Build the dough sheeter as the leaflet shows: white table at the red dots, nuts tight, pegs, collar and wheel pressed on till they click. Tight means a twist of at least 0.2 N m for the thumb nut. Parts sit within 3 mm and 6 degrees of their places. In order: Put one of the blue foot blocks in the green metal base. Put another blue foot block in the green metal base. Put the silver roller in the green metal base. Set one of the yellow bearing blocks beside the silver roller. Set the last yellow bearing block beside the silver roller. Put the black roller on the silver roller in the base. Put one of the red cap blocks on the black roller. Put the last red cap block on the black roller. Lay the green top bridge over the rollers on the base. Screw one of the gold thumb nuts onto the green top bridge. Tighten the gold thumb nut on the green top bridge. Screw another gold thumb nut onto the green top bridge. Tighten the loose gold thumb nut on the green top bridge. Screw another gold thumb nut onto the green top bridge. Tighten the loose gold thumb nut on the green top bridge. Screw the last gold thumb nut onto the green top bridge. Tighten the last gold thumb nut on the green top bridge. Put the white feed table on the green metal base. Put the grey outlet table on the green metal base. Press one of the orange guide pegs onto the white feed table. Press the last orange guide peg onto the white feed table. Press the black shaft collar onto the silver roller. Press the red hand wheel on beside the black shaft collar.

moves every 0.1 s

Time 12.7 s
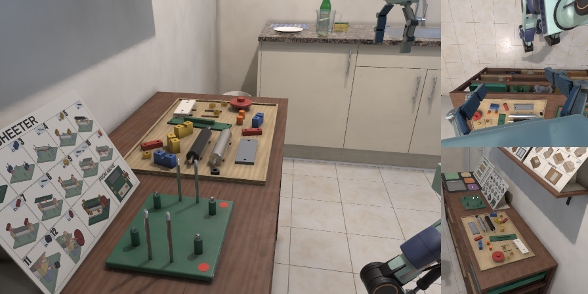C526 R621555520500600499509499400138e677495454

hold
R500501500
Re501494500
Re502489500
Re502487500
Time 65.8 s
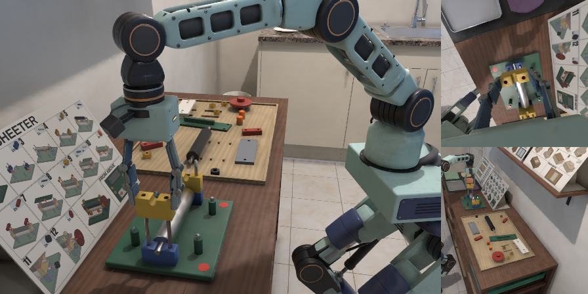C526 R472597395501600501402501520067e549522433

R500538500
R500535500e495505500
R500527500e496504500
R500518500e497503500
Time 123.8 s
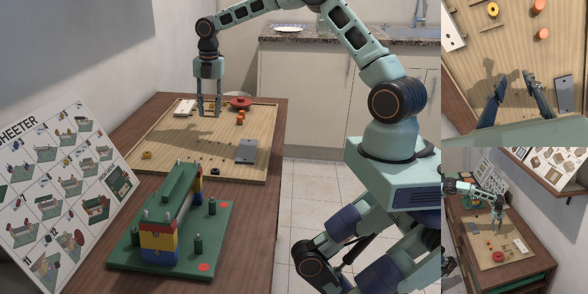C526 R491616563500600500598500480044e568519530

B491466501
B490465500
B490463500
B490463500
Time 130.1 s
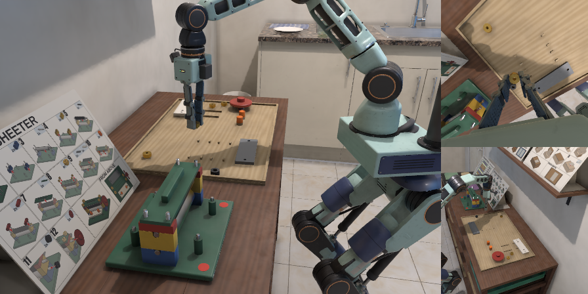C526 R482600498500600501550499586024e559513537

R492489446500482500500
R493489447500482500500
R493489446500481500500
R492489447500481501500
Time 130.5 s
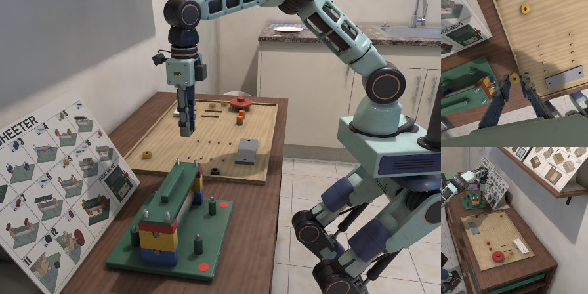C526 R479595475501600501525499597024e551519524

R492490448499482501500
R492491449499483501500
R493494451500483500500
R495504465500488500500
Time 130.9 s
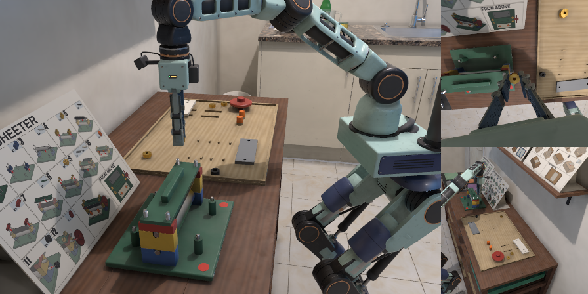C526 R476592456500600501501499600024e545529507

R497512481500494501500
R498509493499497501500
hold
R500500500500500500500
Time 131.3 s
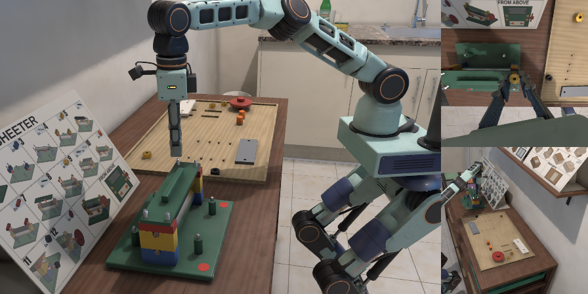C526 R475595448500600501492499600024e544532503

hold
R500501500
R501504500
R502508499e497503505
R501508499e497503505
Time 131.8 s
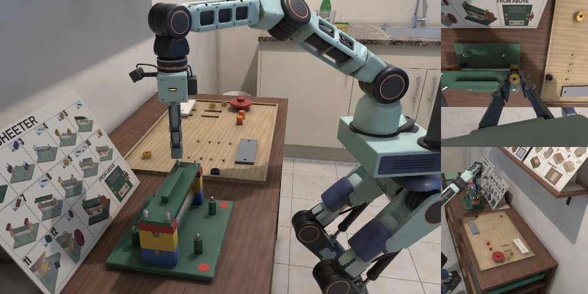C526 R476597447500600501492499600024e543532504

R500507500
R500504501
R500504500
hold
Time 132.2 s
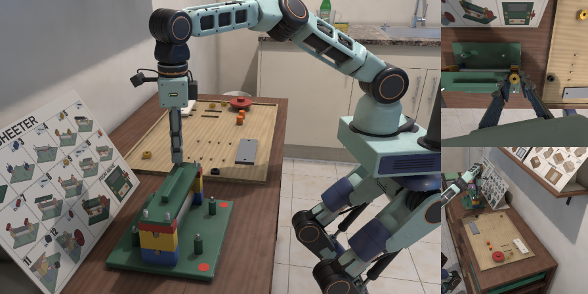C526 R476599447500600501492499600024e543532505

R500501500
hold
hold
R500503500
R500504500
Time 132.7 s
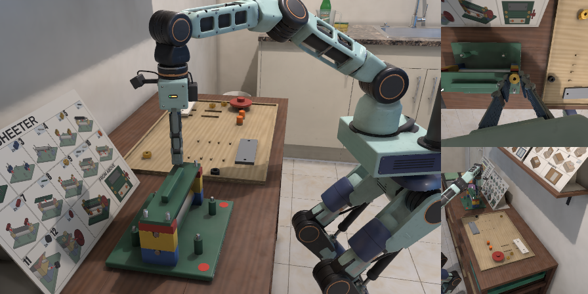C526 R476600447500600501492499600024e542533505

R500503501
R500502501500503500500
R500502501500517500500
R500502501500533500500
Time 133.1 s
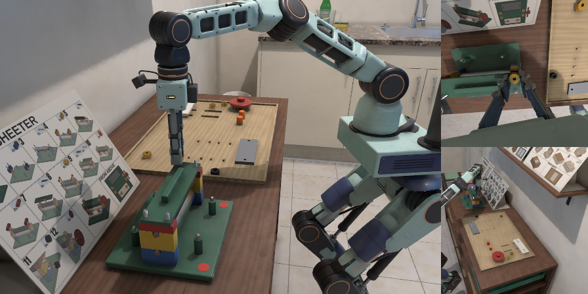C526 R476600447500600501509500600024e543532504

R500502500500546499500
R500502500499552499500
R500502500499554500500
R500502500500555500500
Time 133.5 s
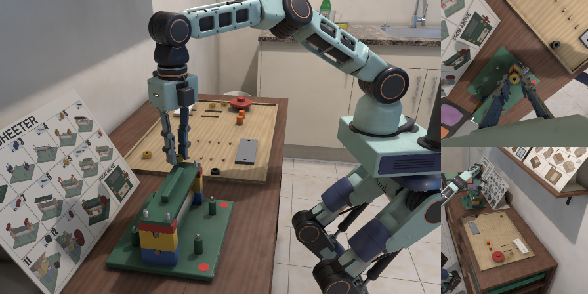C526 R476600447500600500576500565024e544531502

R500502500500555500500
R500502500500555500500
R499502500500555500500e502498497
R499502500500555500500
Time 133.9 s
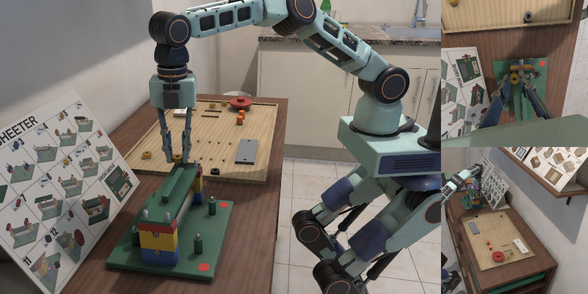C526 R476600447500600500600500490024e546529500

R499502500499555500500
R499502500499555500500
R499502500499554500500
R499502500500555500500
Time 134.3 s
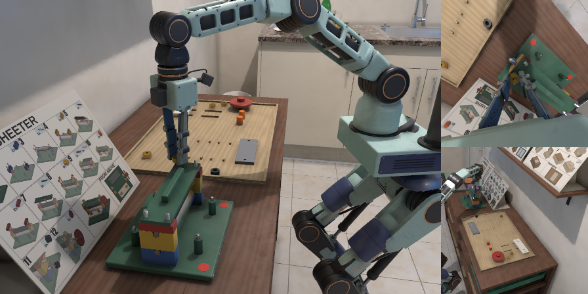C526 R476600447500600500561500421024e548527498

R499502500500555500500
R499502501499556500500
R499502501499555500500
R499501501499554500500
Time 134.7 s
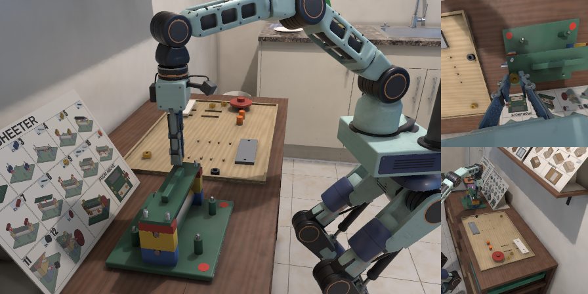C526 R476601447500600500485500401024e550525495

R499501501499555500500
R499501501499556500500
R499501501499556500500e503499496
R499501501500554500500
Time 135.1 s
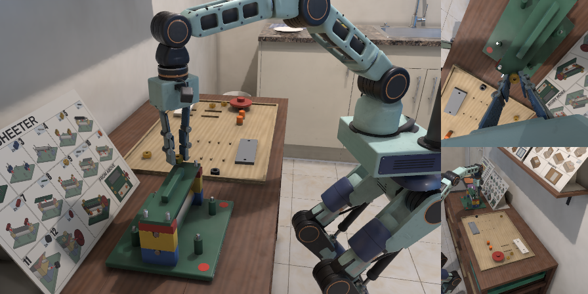C526 R476601447500600500423500436024e552525492

R499501501500555500500
R499501501499554500500
R499501501499555500500
R500501501500554500500
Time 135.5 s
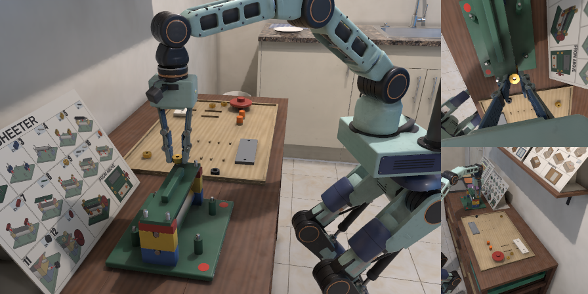C526 R476601447500600500402500521024e553524489

R500501501500550500500
R500501501500542500514
R500501501501525500513
R500500500
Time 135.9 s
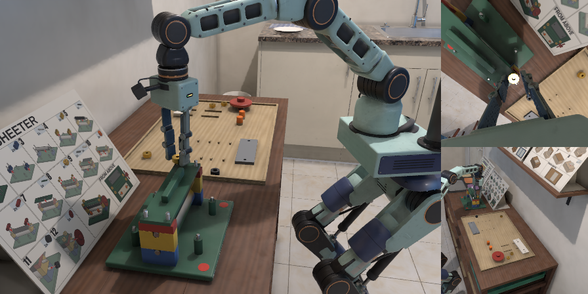C526 R476601448500600501424499566037e555524486

hold
hold
hold
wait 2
R499501500500482500500
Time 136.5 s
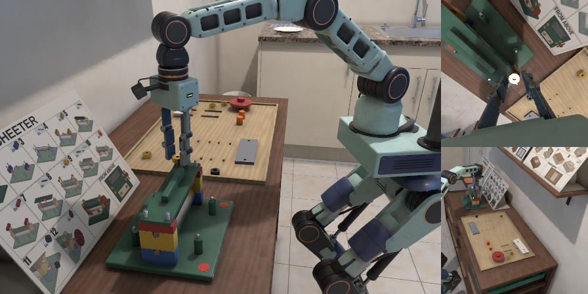C526 R476601448500600501424499565037e555525486

R499501500500463500500
R499501500500450500500
R500500500500444500500
R500500500500442500500e495500511
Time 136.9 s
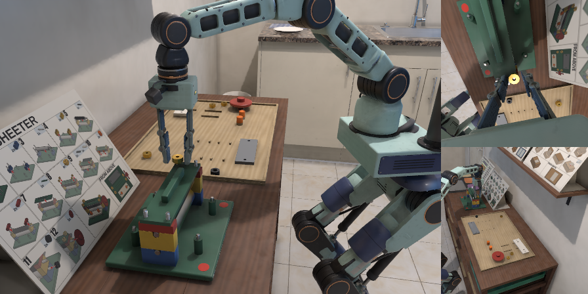C526 R476601447500600500400500502037e553525488

R500500500500442500500
R500500500501441500500
R500500500501441500500
R500500500500442500500
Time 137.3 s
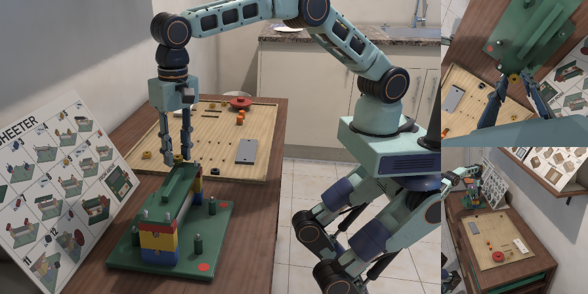C526 R476601447500600500434500425037e551525492

R500500501500442500500
R501500500500441500500
R501500500501441500500
R500500500501441500500e493505509
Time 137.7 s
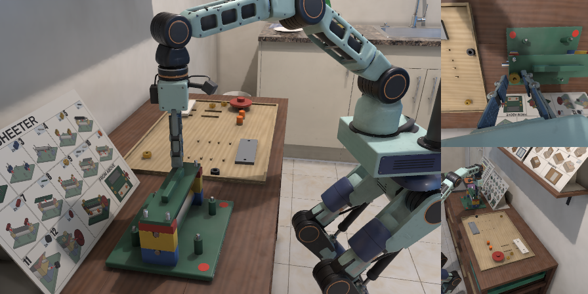C526 R476601448500600500517500401037e550526495

R500500500500442500500
R499501501500442500500
R500500500500441500500
R500500499501441500500
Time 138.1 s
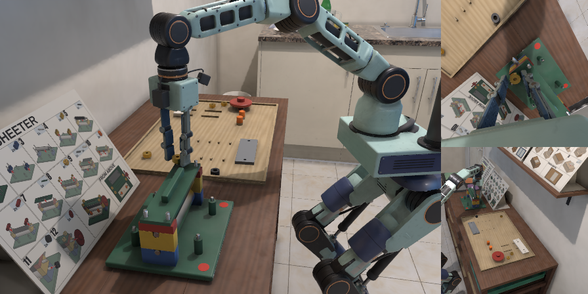C526 R476601447500600499587500450037e547527499

R500500500501442500500
R500501500500441500500
R500500500500442500500
R500500500500441500500
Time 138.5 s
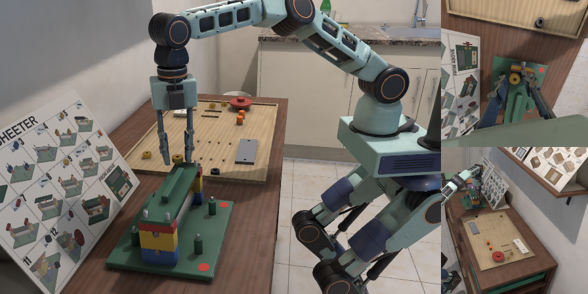C526 R476601448500600500594500535037e545529501

R500500500500442500500e494507508
R500501500500442501500
R500500500500442501500
R500500500501448500500
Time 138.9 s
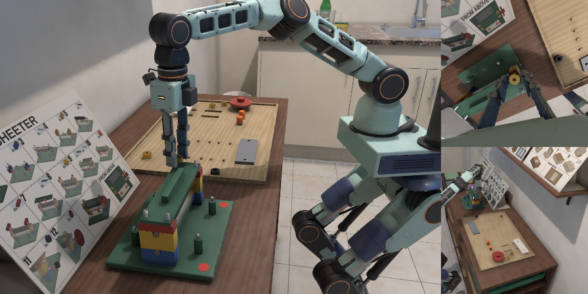C526 R476601447500600500534500594037e543532504

R500500500501456500475
R500500500500474500500
R500500500
R500501500
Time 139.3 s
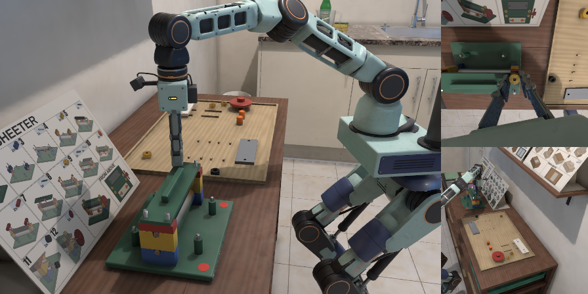C526 R476601447500600500492500600025e542533505

hold
hold
hold
hold
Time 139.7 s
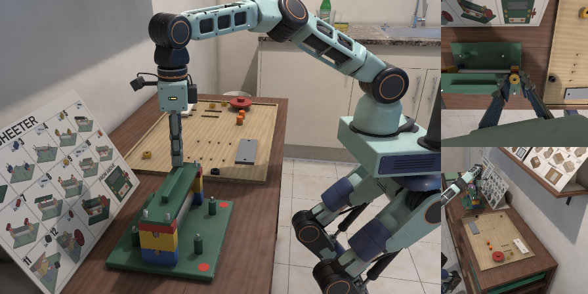C526 R476601447500600500493500600024e542533505

R500500501500518500500
R500500501500538500500
R500500501500550500500
R500500501500556500500e503497497
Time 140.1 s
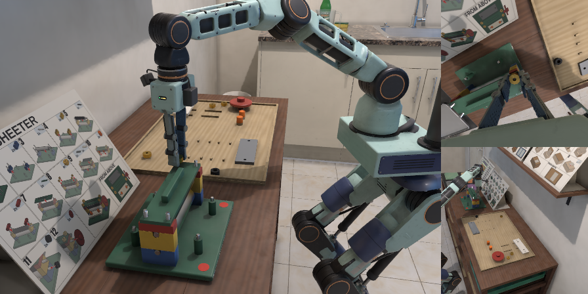C526 R476601447500600500548500588024e544531503

R500500501500559500500
R500500501499559500500
R500500500499559500500
R500500500500559500500
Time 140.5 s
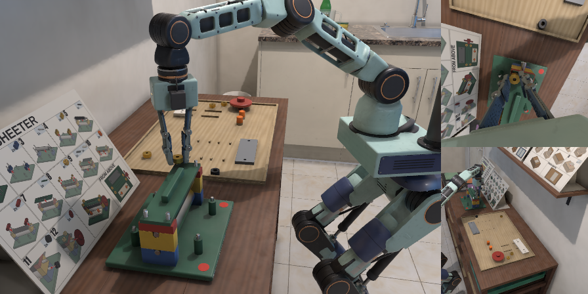C526 R476601447500600500598500520024e545530501

R500500500500559500500
R500500500500559500500
R499500500500559500500
R499500500499559500500
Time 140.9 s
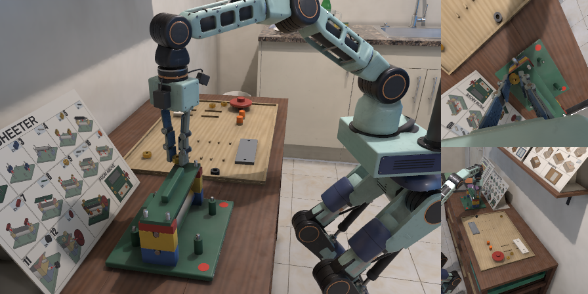C526 R476601447500600500584500445024e548527498

R499500500499558500500
R499500500499559500500e503497496
R499500500499559500500
R499500500499560500500
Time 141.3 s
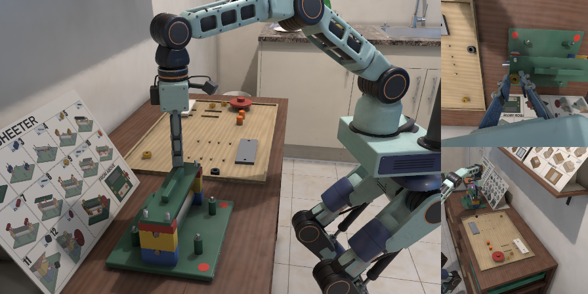C526 R476601447500600500501500400024e549526495

R499500501499559500500
R499500501499560500500
R499500501499559500500
R499499501500558500500
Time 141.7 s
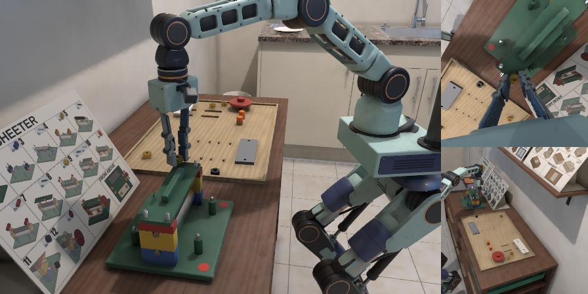C526 R476601447500600500431500427024e551525492

R499499501500560500500
R499499501500559501500
R499499501500559501500
R499499501500558500500e503499495
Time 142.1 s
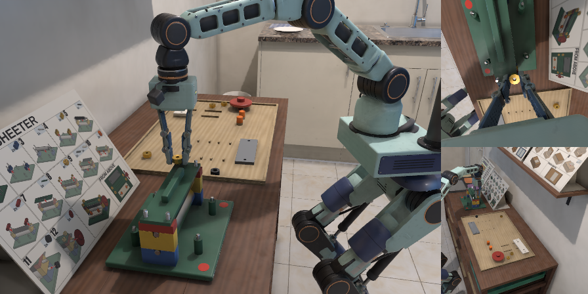C526 R476601447500600500400500507024e553525488

R499499501500553500500
R500499501500543500515
R500499501500527500513
hold
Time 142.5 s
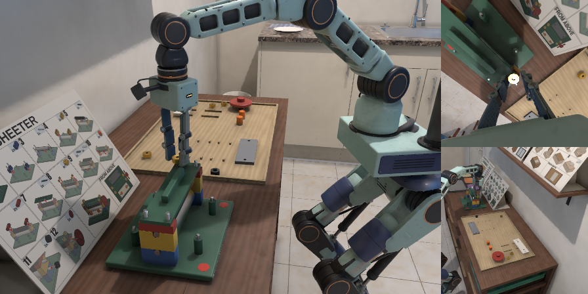C526 R476601448500600500424500565034e554524486

R500500499
hold
hold
hold
R500500500500482500500
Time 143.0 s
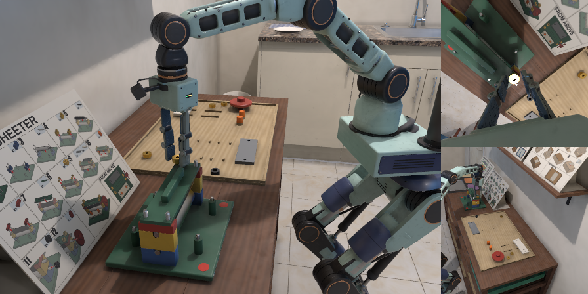C526 R476601448500600500424500565037e554525486

R500501500500463500500
R500501500500451501500
R500500500500445501500
R500499500501442500500
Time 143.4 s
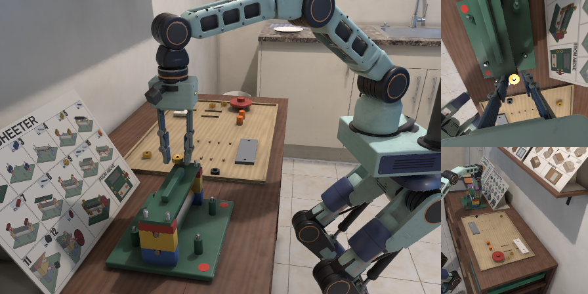C526 R476601447499600500400499503037e554524489

R500500500501441500500
R500501500500440500500
R500500501500442500500
R500500500501441500500e493504511
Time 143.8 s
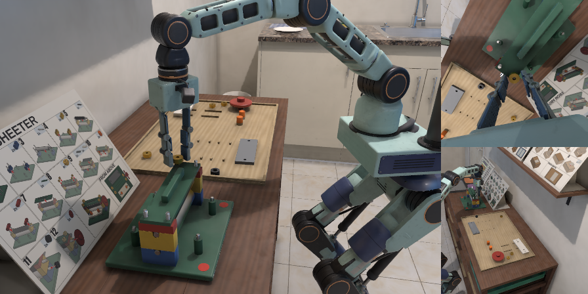C526 R476601448500600500434499425037e552524492

R500500500501441500500
R500500500500442500500
R500500500500442500500
R500501500501441500500
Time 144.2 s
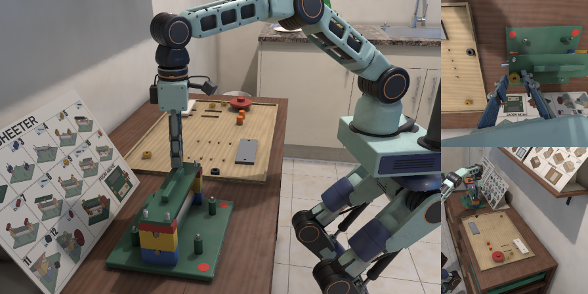C526 R476601447500600500516500401037e549526496

R500500500501441500500
R501500500500442500500
R500500500500441500500
R500500500501442500500
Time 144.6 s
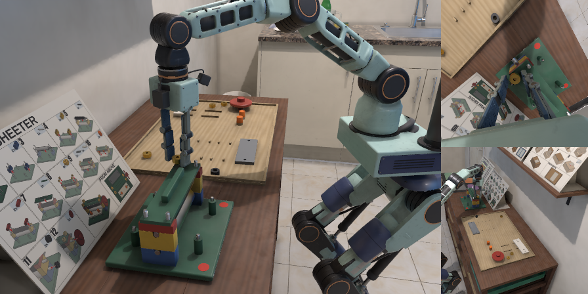C526 R476601448500600500586500449037e547527499

R500500500501441500500
R500500501500442500500
R500500500500442500500e494507508
R500500500500442500500
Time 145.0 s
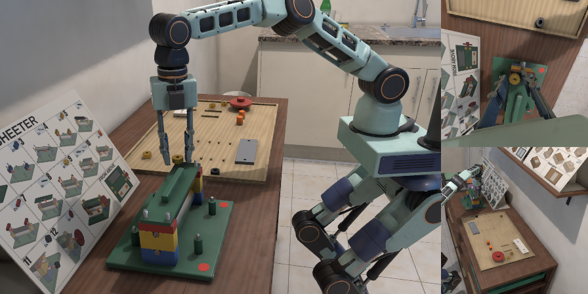C526 R476601447500600500594500535037e545530502

R500501500500442500500
R500500500500442500500
R500500500501443501500
R500500500500447501500
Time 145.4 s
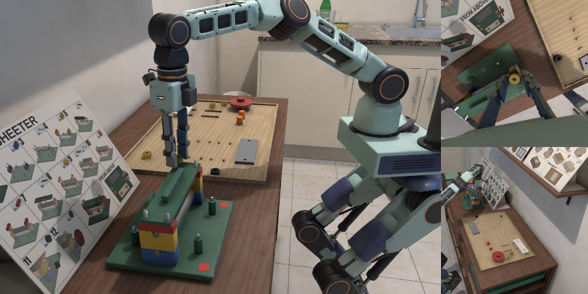C526 R476601448500600500534500594037e543532504

R500501500500456500475
R500501500500474500500
R500500499500491500500
hold
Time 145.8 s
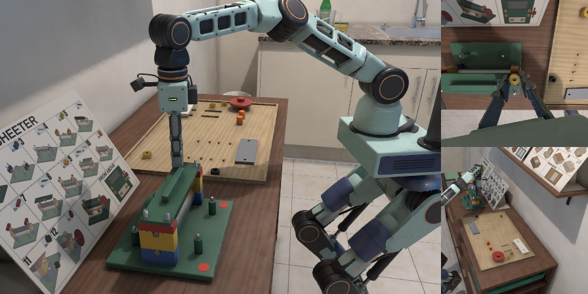C526 R476602447500600500492500600025e542533505

hold
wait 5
R500499501
hold
hold
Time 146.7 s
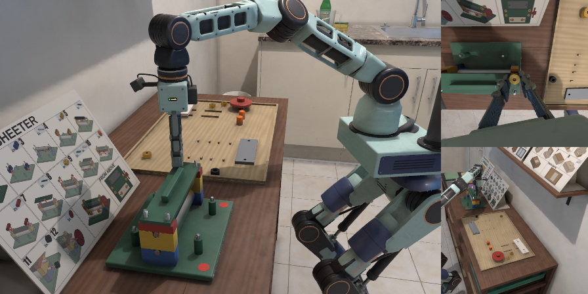C526 R476602447500600500493500600025e542533505

R500498501500518500500
R500498501500538500500
R500498501500550500500e502497497
R500498501500556500500
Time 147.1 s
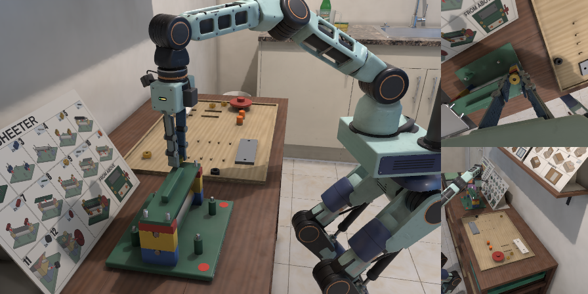C526 R476602447500600500548500588025e543532504

R500498501500559500500
R500498501500558500500
R500498501500559500500
R500498501500559500500
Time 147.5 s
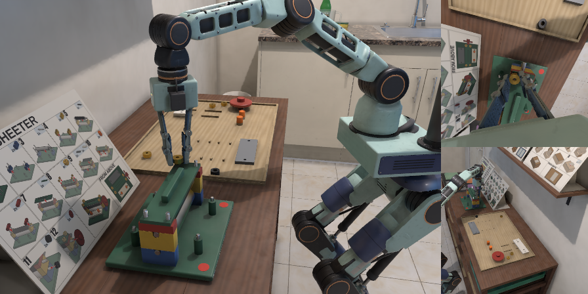C526 R476602448500600500598500519024e545529501

R500498500500558500500
R499498500500558500500
R499498500500559500500e503497495
R499498500499559500500
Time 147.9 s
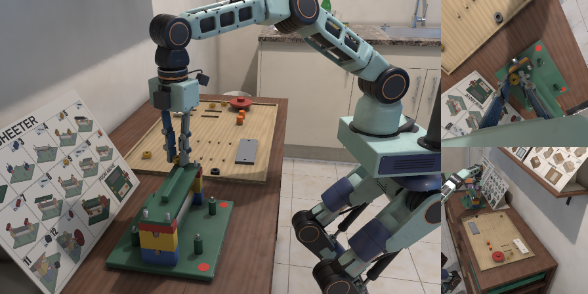C526 R476602448500600500577500436024e547528499

R499498500499559500500
R499498500499558500500
R498498500499559500500
R498498501500558501500
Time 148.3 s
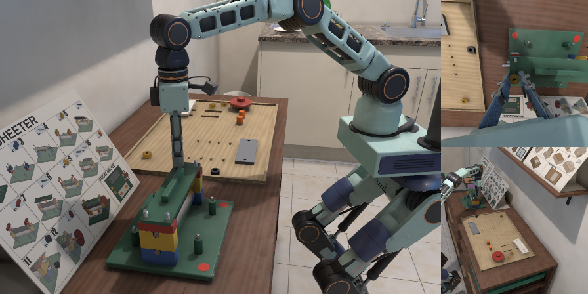C526 R476602447501600500501500400024e549526495

R498498501500560501500
R498498501500560501500
R498498501500560501500
R498498501500558501500
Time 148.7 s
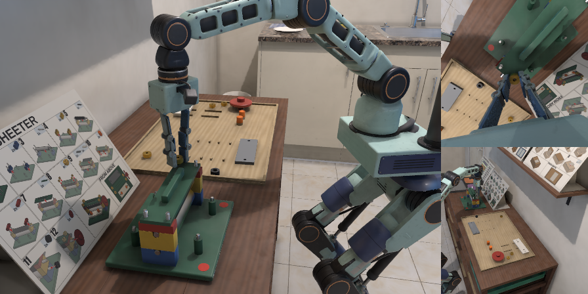C526 R476602447500600500423500436024e551525492

R499498502500558501500e503499495
R499498502500560501500
R499498502500559500500
R499498502500558500500
